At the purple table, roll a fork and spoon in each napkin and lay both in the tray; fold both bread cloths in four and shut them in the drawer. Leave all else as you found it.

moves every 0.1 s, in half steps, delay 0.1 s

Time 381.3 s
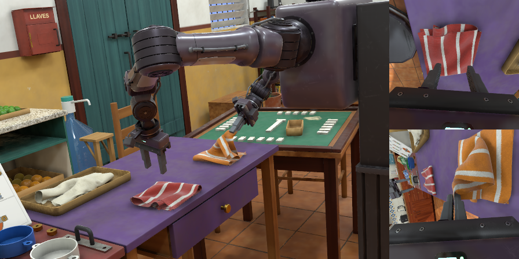C513 R523609670439558446533580550002e630527687 L458607579502595531420482558050e478513491

R537528534503492491500
R534532531501492490500
R531530528501492490500
R525524519503494492500
R519516513502496494500
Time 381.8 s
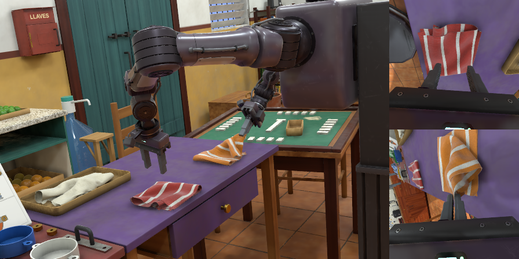C513 R533616680448564444536576554002e627526687 L458607579502595531420482558050e478513491

R511508506
hold
hold
hold
R498492493503500499500
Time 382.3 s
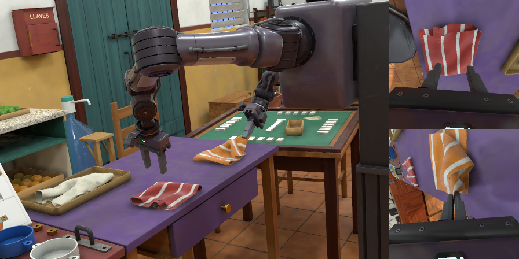C513 R535618682451566444537575556002e626526688 L458607579502595531420482558050e478513491

R495482485507500498500
R489472477512500496500
R487464470513502494500
R485460465515502493500
R483458464515500493500
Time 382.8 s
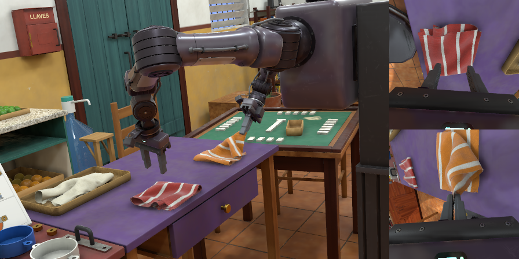C513 R532612677453573450540568561002e629524687 L458607579502595531420483558050e478513491

R481460464516500491500
R479464463516500491500
R478470459518500491500
R475476455518500490500
R473478455519500488500e444480508
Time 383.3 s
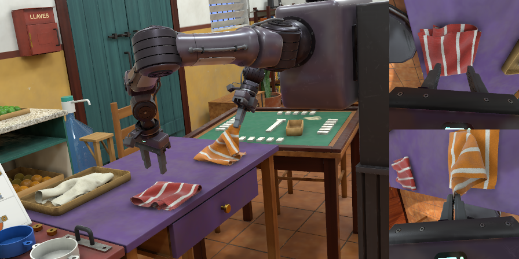C513 R525602665461585465546551572002e624519688 L458607579502595531420483558050e478513491

R473480455519500488500e438474508
R473480455519500488500e429476503
R475480455518500490500e425478497
R475480455518500490500
R475482457517500487500
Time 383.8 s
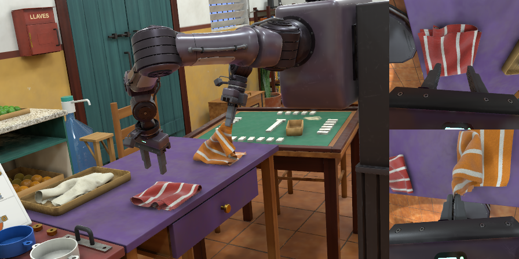C513 R518597654470593479551534579002e610514689 L458607579502595531420483558050e478513491

R473494455517500487500
R472504454519500488500
R473510455519500488500
R473512455518500485500
R473514455518500485500
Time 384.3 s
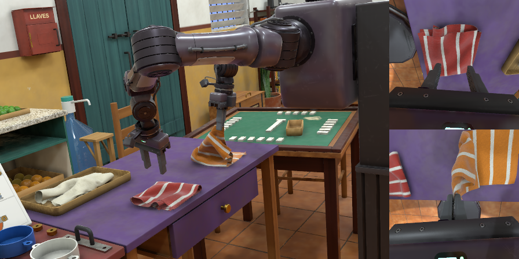C513 R510597642482598496554513583002e585509683 L458607579502595531420483558050e478513491

R473514455517500487500e406476435
R475514457517500487500e410470424
R475516457517500487500e415476415
R477524458517500487500e423488412
R479528463515500488500e433502413
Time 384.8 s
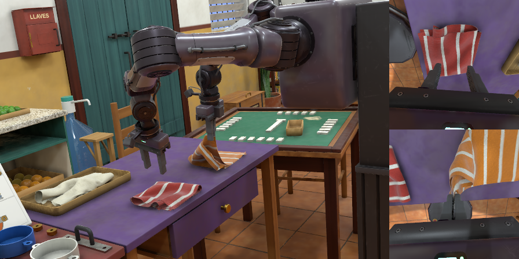C513 R501602630496599513554492584002e559503665 L458607579502595531420483558050e478513491

R480532466515500488500e441514414
R481536468514500490500e447526414
R481536468512500489500
R483532471512500489500
R487524476509500493500
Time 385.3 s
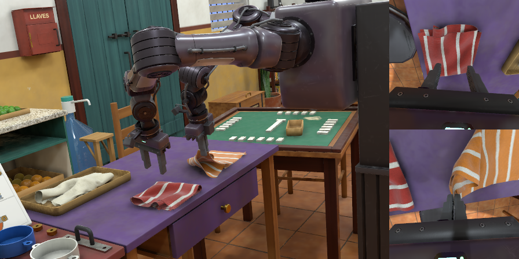C513 R495612620508596525553474581002e543507641 L458607579502595531420482558050e478513491

R493514483506500496500
R498506493
hold
hold
hold
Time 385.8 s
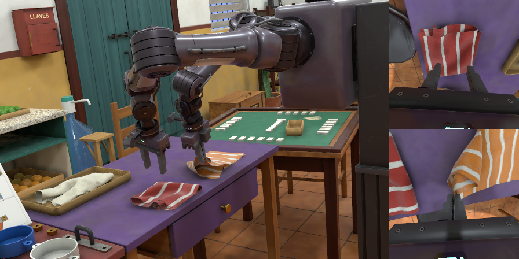C513 R493615617511595529552469580002e539512631 L458607579502595531420482558050e478513491

hold
hold
hold
R506498502
hold
hold
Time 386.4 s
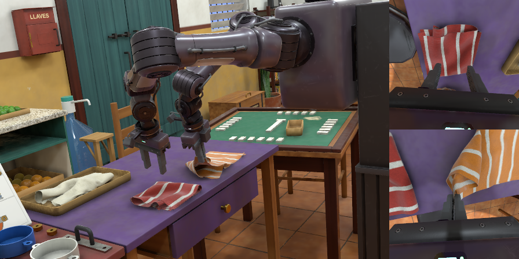C513 R493615617511595529552470580002e539512632 L458607579502595531420483558050e478513491

hold
R503494510497498503500 L508498503
R504486520494496506500 L514500507498500499496
R505478534485494512500 L524500515496500501500
R506472544480492516500 L529500519496500501493
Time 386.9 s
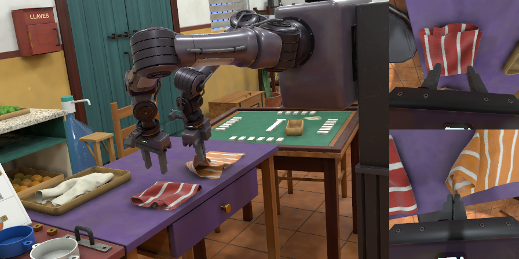C513 R493614619508596527551473581002e541510636 L459607580502595531420483558050e477513492

R507468551477492517500 L533500520496500501500
R506466551476492519500 L536500519496500501497
R505466546476490521500 L536502519496498501500
R505468546476490519500 L537502521496500501500
R506478544478490515500 L540504531494506500500
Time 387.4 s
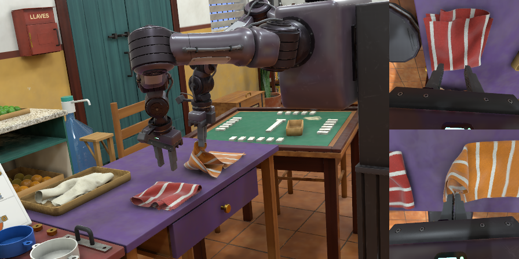C513 R494606632489599506546500589002e558502663 L467608585501596526420485558040e475513498

R503486539479488512500 L546508539492510499497e481490566
R503492539480488508500 L548508544490512499500
R504496537480488508500 L549508547492514499500
R505496535480488508500 L552510546492514499500
R505494534480488508500 L552508546492514499496
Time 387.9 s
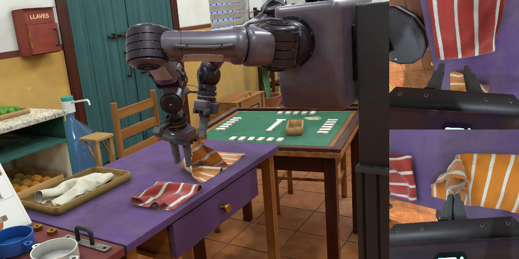C513 R494602644479597485535522591002e574504677 L479610596504598519426490566037e471511515

R505494534480488508500 L552508546492514499500
R505496534480488510500 L552508546492514499500e506500587
R503494535480488510500 L550510545490514499500
R503494533480488508500 L548512544491512501500
R504494531481488506500 L543522540492512504500
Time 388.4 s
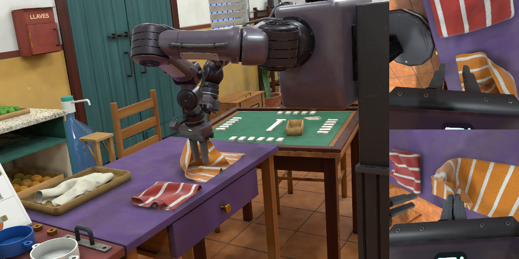C513 R495601654474589464522542588002e584508683 L493613609507599509436497576033e472512538

R505496527483490505500 L534534535492512504497
R504498525486490504500 L526544528494510506500
R505498521487490502500 L519546524495508509500
R504498514491492501500 L515536518497508508497
R504498508496494501500 L511524510499506504500
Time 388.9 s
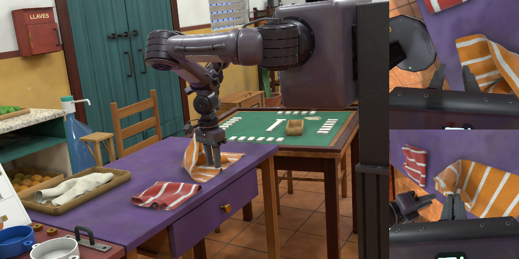C513 R496600662475581447511556582002e585511684 L502623619502600501444500583032e478518557

L506512502499502502500
hold
R499498496500500500500
R501498498
hold
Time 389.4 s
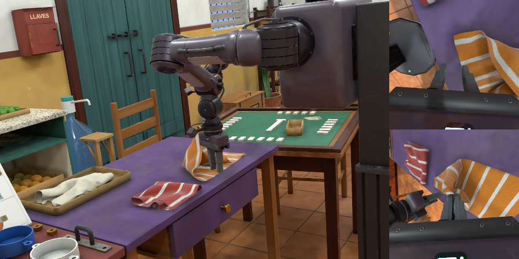C513 R496600663476580445509558581002e584511683 L504627620500600500446500584030e480520561

hold
hold
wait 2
R499498496
R498498493
hold
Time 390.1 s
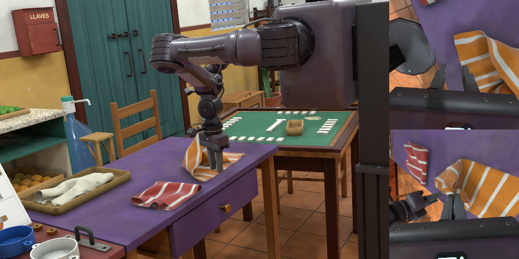C513 R496600663476580445509558581002e584511683 L504626620500600500446500584030e480520561

hold
hold
hold
L496500494500504500500
L488500492500512500500e498488499
L481498487500520500500e496484494
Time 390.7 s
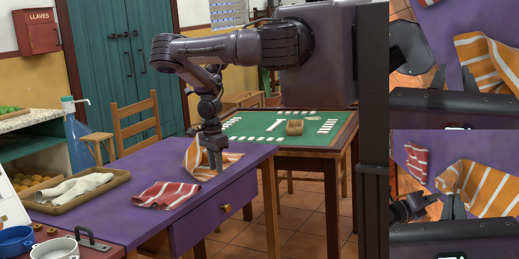C513 R496600663476580445509558581002e584511683 L502627620500600500449500586030e479519560

L476498483500524500500
L471500481500526500500
L469500481500528500500
L472504482502530501500
L476508485502528501500
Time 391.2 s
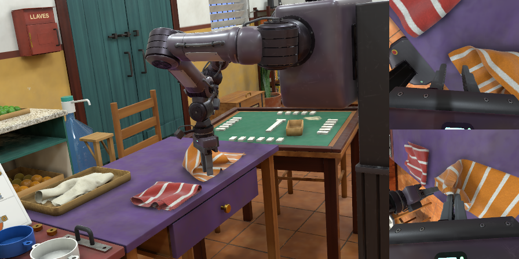C513 R496600663476580445509558581002e584511683 L495627616500600500470500596030e478516557

L482512490499520502500
L489512494499512502500
L496506494500506500500
L499500497
hold
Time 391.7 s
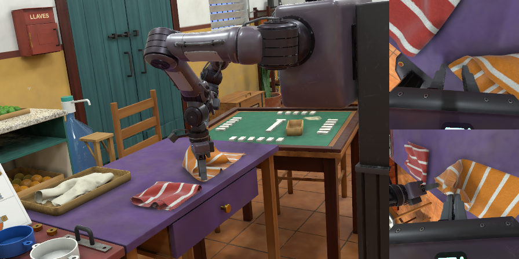C513 R496600663476580445509558581002e584511683 L491630614500600500484500599030e477516556

hold
L503508497
L505514498
L503510499
hold
hold
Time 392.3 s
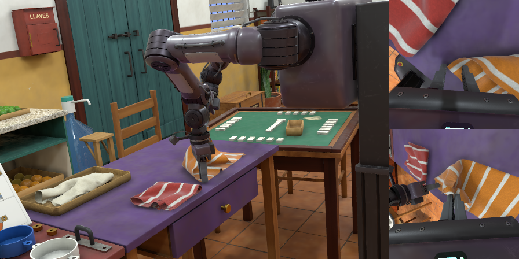C513 R496600663476580445509558581002e584511683 L492632614500600500484500599030e477517556

hold
L501500496
L501502496
L501504498
L501504498
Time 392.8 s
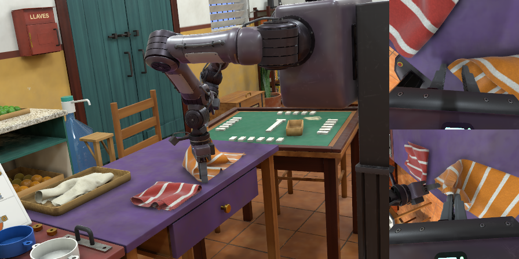C513 R496600663476580445509558581002e584511683 L492632614500600500484500599030e477518556

L501504498
L501506498
L501506496500502500495
hold
L501504498
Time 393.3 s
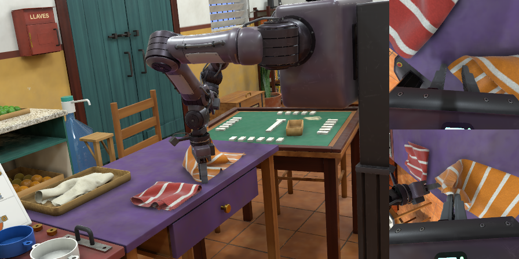C513 R496600663476580445509558581002e584511683 L492633614500600500485499599030e477518556

hold
hold
hold
L502502494500500500496
hold
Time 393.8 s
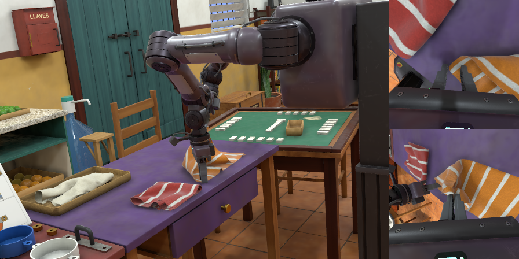C513 R496600663476580445509558581002e584511683 L492633614500600501485499599021e477518556

L502504494
hold
L502504494498500499494
hold
hold
hold
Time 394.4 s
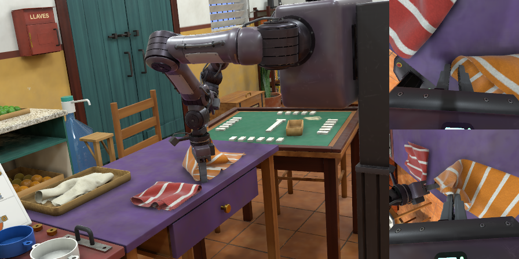C513 R496600663476580445509558581002e584511683 L492633614500600501485499599015e477518556

L502504494498500499493
L502504494498500499492
hold
L500506494500500500495
hold
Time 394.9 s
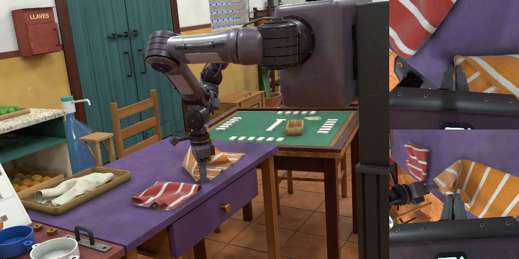C513 R496600663476580445509558581002e584511683 L492633614500600500485500599005e477518556

L502504494
hold
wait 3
R504494499500498500500 L502496494498506499500
R506490500500496500500 L500484494498512499500
R508484501503492499500 L499466496500518500500
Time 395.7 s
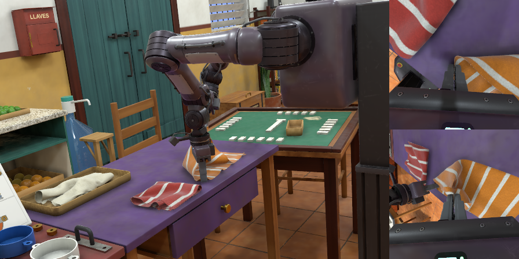C513 R496600663477580445508558581002e584511683 L492632614500600500486500599002e477518556

R512478502504490499500 L501454496500526500500
R514476503506488500500 L504448495498530499500
R516476503506488500500 L502446494497530501500
R518474502509488503500 L501450496499530502500
R520474503514488509500 L501456496501532503500
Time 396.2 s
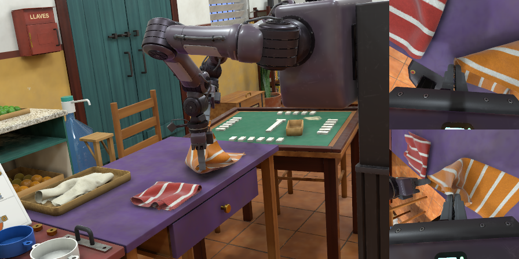C513 R499595664482582446501555584002e584505682 L492620613500600499511501599002e477508554

R522474503516488510500 L504458495502532505500
R524472504516488510500e526482505 L504460495502532505500
R525472502517488512500 L504460495502532505500e508464494
R523474502517488512500 L504460495503530503500
R522474503516488510500e530494506 L504462495503530503500
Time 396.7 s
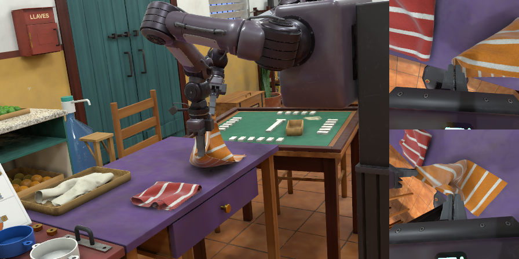C513 R506587666479588458485540591002e595497684 L493608613496600502543500590002e479496550

R522472503516488510500 L504462495501530504500
R524474504518488510500 L503460497501532504500
R524472504517488512500 L503460497503532503500
R523472502517488512500 L504462495503530503500
R523472502518488510500e531498502 L504460495502530505500
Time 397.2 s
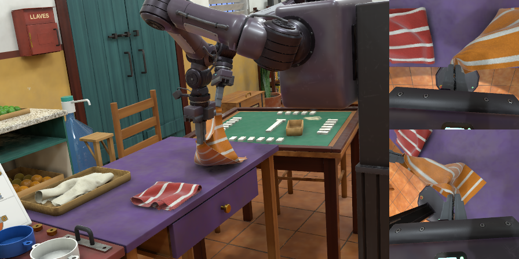C513 R511580667474591468472524593002e604495685 L493598612494600506566500575002e480490547

R522472503516488510500e532506505 L504460495502530505500
R522472503516488510500 L504460495502532505500
R522472503518488510500 L504462495502532505500
R523472502518488510500 L504460495502530505500
R523470500514488507500 L504458495501530504500e514470484
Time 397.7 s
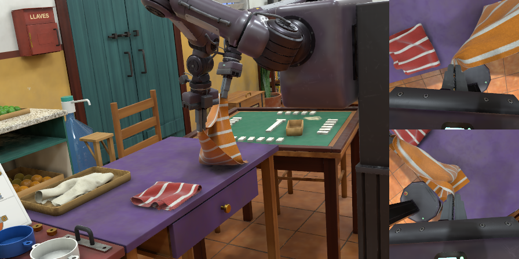C513 R518573669467592480460506591002e615495685 L494587612491599510585502553002e482482541

R522466497513488505500 L506456494500530506500
R523466495512488502500 L507454492499530508500
R524466491511488500500 L507454492499530508500
R524464491511488498500 L505452491501530509500
R523464493513488498500 L507452492501530509500
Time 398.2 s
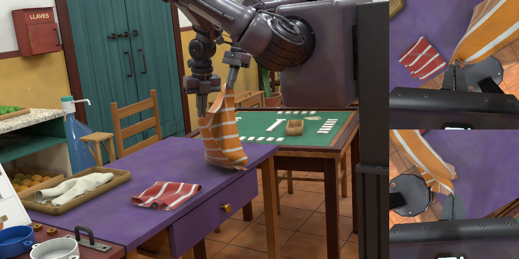C513 R524564669466593488449493586002e622493684 L496575611488598514596508526002e486474535

R526464492513488500500 L507452492499530508500
R525464494511488500500 L507454492499530508500
R525464494511486498500 L506452494501530509500e521476478
R523464493511488498500 L506452494499530510500e523474476
R524466491511488500500e515480486 L507454492499530510500
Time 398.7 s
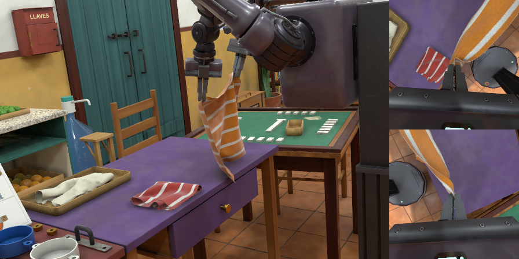C513 R531554668468594495439484578002e627490682 L497562609485597518599516497002e491467528

R523464493513488500500 L507454492501530509500
R523464493513488500500 L507452492501530509500
R524464491511488498500 L507452492499530508500
R523464493511486498500 L508452494499530508500
R523466493513486500500 L506454494499530508500
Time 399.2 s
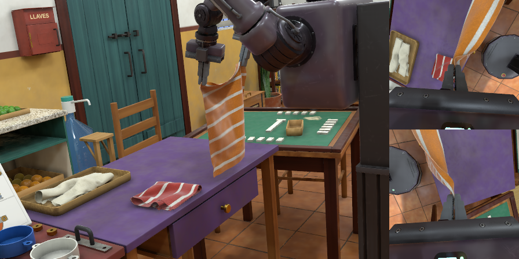C513 R538544666469595502430475567002e633486678 L499547608482596523591525466002e497462519

R523466493511488500500 L507456492499528508500
R521468495511490500500 L509456493501526509500e498504480
R517476493509492499500 L506466494500520506500
R510482495504494499500 L501480496499514504500
R505490498 L501490498501508503500
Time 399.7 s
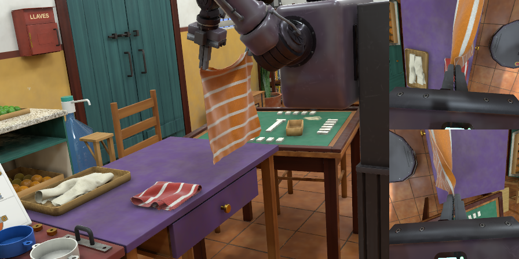C513 R543536665468595508424470557002e635485676 L501537606482595527579530447002e498462514

R503496499502500501500
hold
L501498496
hold
hold
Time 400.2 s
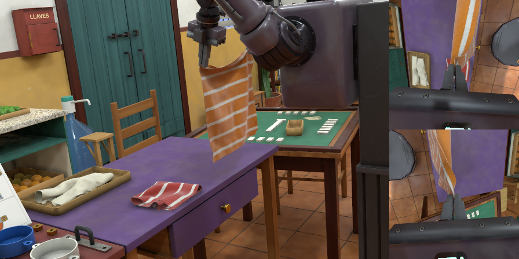C513 R544535665468594508423469556002e636484676 L501536607482594528577531444002e498462513

hold
hold
hold
hold
hold
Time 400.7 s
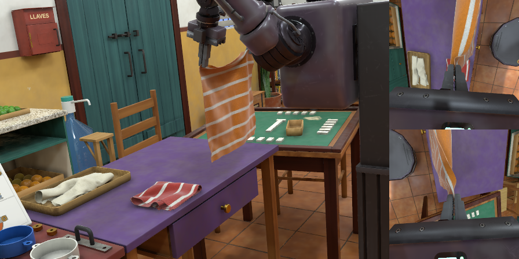C513 R544535665468594508423469556002e636484676 L501536607482594528577531444002e498462513

hold
hold
hold
hold
hold
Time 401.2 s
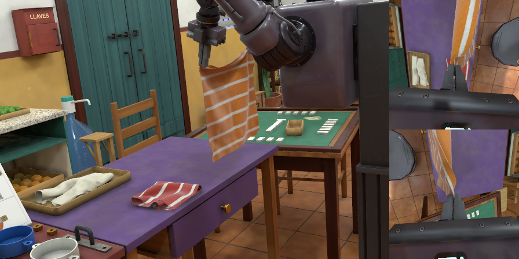C513 R544535665468594508423469556002e636484676 L501536607482594528577531444002e498462513

hold
hold
hold
hold
hold
hold
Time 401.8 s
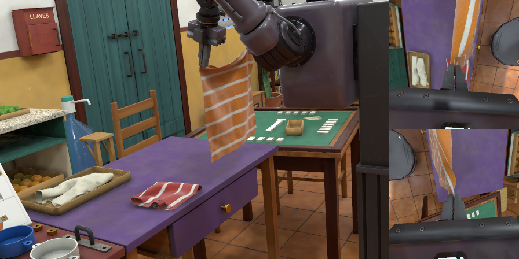C513 R544535665468594508423469556002e636484676 L501536607482594528577531444002e498462513

hold
hold
hold
hold
hold
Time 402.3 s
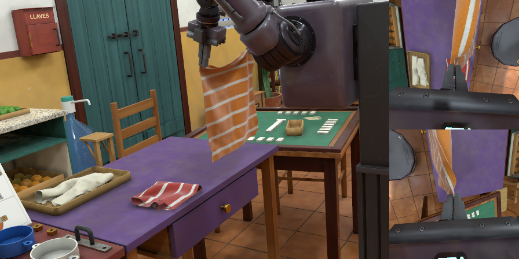C513 R544535665468594508423469556002e636484676 L501536607482594528577531444002e498462513

hold
R504504495498498499500 L504504495501500498500
R507512492496498501500 L507510492503502497500
R512520489495498502500 L510516489504502495500
R515526488492498504500 L513522488505502493500
R517530489490498505500 L516526484507504492500
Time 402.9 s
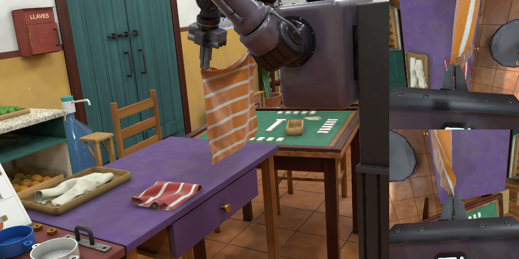C513 R545538664468594506423470556002e638488677 L502538606484594530577530444002e497463511

R519532488490496505500 L516526484507504492500
R520534486490496503500 L517528483507502492500
R519532488490496503500 L516528484507502492500
R517530487490496503500 L514526484505504491500
R517528489490498503500 L513522486505504491500
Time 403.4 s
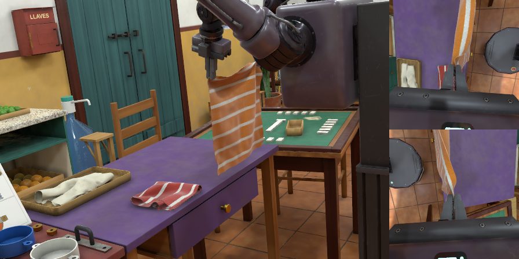C513 R550547662464593495422472556002e645501679 L506546602493593536578528444002e491471504

R514522490493498502500 L513518488505502493500
R509514493496498501500 L510512491
R504506495 L504506495
hold
hold
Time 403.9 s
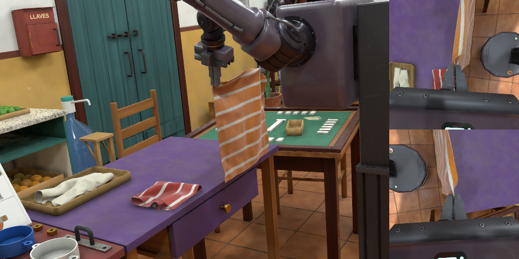C513 R553553660462592489422475557002e649508679 L509551600498592539578526443002e489475501

L501498496
hold
R503498497
hold
L501498496
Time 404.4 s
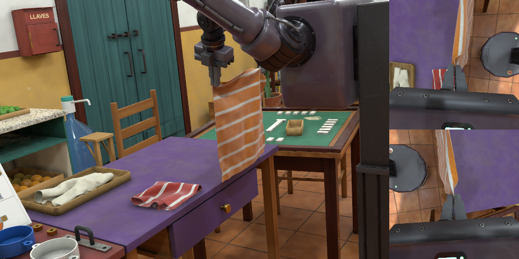C513 R553553660462592489422475557002e649508679 L509551600498592539578526443002e489475501

hold
hold
hold
hold
R501508498 L501506498
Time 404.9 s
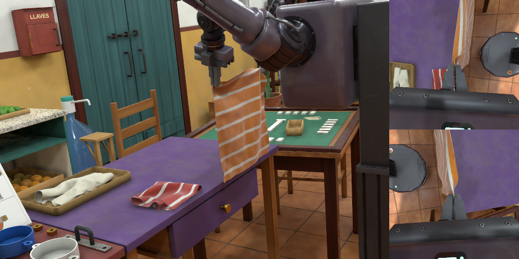C513 R553553660462592489422475557002e649508679 L509551600498592539578526443002e489475501

R499518497 L499516497503502499500
R498530499501500503500 L498524499e495506502
R497538501 L496532499502500501500
R499544502501502503500 L498536499
R497546501 L497536501
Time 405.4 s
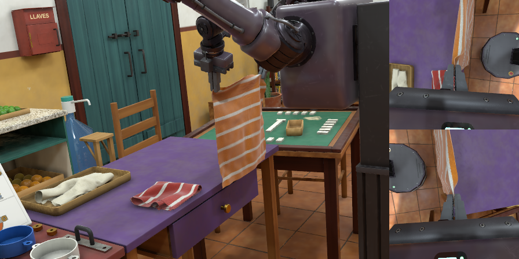C513 R552559660462592490422474557002e650511679 L508556600498592540578526443002e488476502

R492542504 L492534504502500501500
R487536508 L484530509
R476526515 L474524514500500500500
R467518520499500497500 L467516520499500497500
R464514524 L464514524499500497500
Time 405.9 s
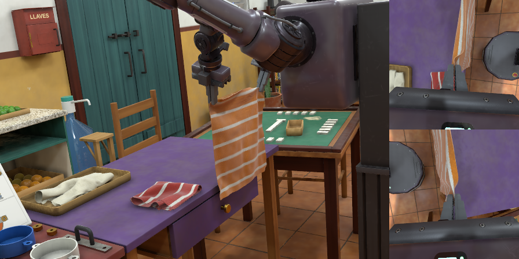C513 R549570663461591490422473557002e649512679 L505565603498591540578527443002e484479506

R462512525499500497500 L462514525499500497500
R464510525499500497500e457480515 L462512523499500497500e495500528
R464510524499500497500e457486515 L464512524497500497500
R464512524497500497500e453486513 L464510525
R464512525e452486511 L464512524499500497500
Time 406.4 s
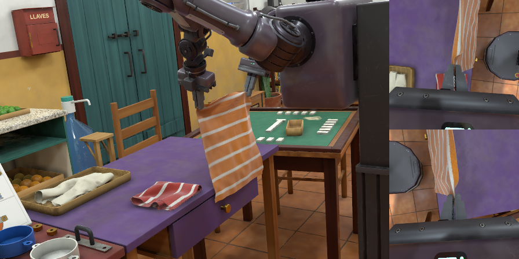C513 R538575671464593488422477558002e637505684 L494569610501592538579523443002e482480513

R462512523498500499500e455482508 L462512523499500497500
R465512522499500497500e453484507 L462514523499500497500
R466512524e453488507 L464514524499500497500
R464512524 L464514524
R467512522498500499500 L464514525
